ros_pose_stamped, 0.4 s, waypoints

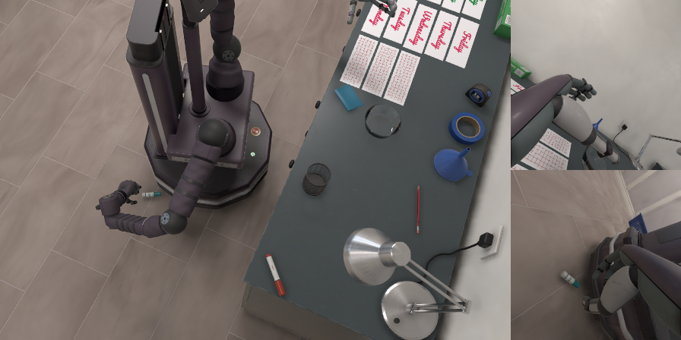R -297 -314 190, 34 6 -94, -18 98 0, 23, tips 15 15 139, 15 70 140, 7 35 80, -9 32 70, -22 31 63. L 532 88 1101, 26 -97 -1, -92 -24 -30, 114, tips 15 24 137, 21 -109 141, 4 -109 141, -13 -110 136, -28 -111 118. Camera 215 -969 2271, 1 38 -92, 99 11 6
right_pose: {position: {x: -0.2970, y: -0.3141, z: 0.1904}, orientation: {x: -0.088, y: 0.981, z: 0.014, w: 0.175}}
right_gripper: {position: 0.0226}
right_thumb: {thumb_x: 0.0151, thumb_y: 0.0145, thumb_z: 0.1394}
right_index: {index_x: 0.0148, index_y: 0.0695, index_z: 0.1404}
right_middle: {middle_x: 0.0068, middle_y: 0.0348, middle_z: 0.0799}
right_ring: {ring_x: -0.0088, ring_y: 0.0321, ring_z: 0.0701}
right_little: {little_x: -0.0223, little_y: 0.0313, little_z: 0.0629}
left_pose: {position: {x: 0.5316, y: 0.0877, z: 1.1012}, orientation: {x: 0.493, y: -0.514, z: 0.614, w: 0.340}}
left_gripper: {position: 0.1142}
left_thumb: {thumb_x: 0.0150, thumb_y: 0.0244, thumb_z: 0.1374}
left_index: {index_x: 0.0210, index_y: -0.1093, index_z: 0.1406}
left_middle: {middle_x: 0.0040, middle_y: -0.1093, middle_z: 0.1405}
left_ring: {ring_x: -0.0125, ring_y: -0.1100, ring_z: 0.1359}
left_little: {little_x: -0.0280, little_y: -0.1111, little_z: 0.1181}

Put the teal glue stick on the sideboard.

right_pose: {position: {x: -0.2792, y: -0.2435, z: 0.0481}, orientation: {x: -0.102, y: 0.966, z: 0.026, w: 0.237}}
right_gripper: {position: 0.0230}
right_thumb: {thumb_x: 0.0150, thumb_y: 0.0146, thumb_z: 0.1394}
right_middle: {middle_x: 0.0071, middle_y: 0.0345, middle_z: 0.0793}
right_ring: {ring_x: -0.0093, ring_y: 0.0318, ring_z: 0.0700}
right_little: {little_x: -0.0224, little_y: 0.0313, little_z: 0.0630}
left_pose: {position: {x: 0.5315, y: 0.0877, z: 1.1001}, orientation: {x: 0.493, y: -0.513, z: 0.615, w: 0.340}}
